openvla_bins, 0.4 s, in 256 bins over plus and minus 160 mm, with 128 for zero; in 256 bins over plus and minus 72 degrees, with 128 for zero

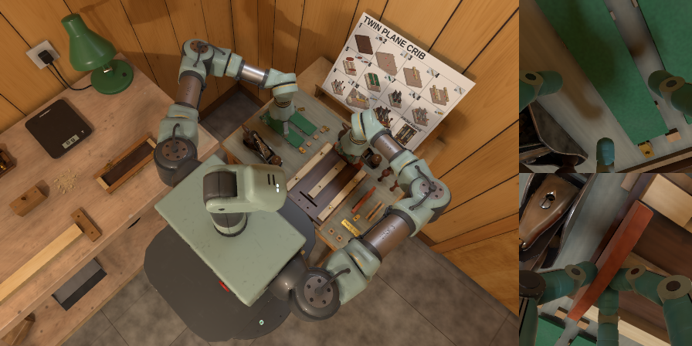R 321 -70 1189, 5 31 95, -70 69 -18, 8, tips 0 -16 146, 7 7 143, -7 7 142. L 79 -186 1264, 0 39 92, 69 -66 28, 80, tips 0 48 147, 42 -24 147, -41 -24 147. Base. Camera 1153, 0 -39 -92

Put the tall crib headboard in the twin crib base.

129 128 129 129 129 128 0 128 128 128 128 128 128 128 128 128 128 128 128 128 128 128 144 128 128 128 128 128 128 128 128 128 128 128 128
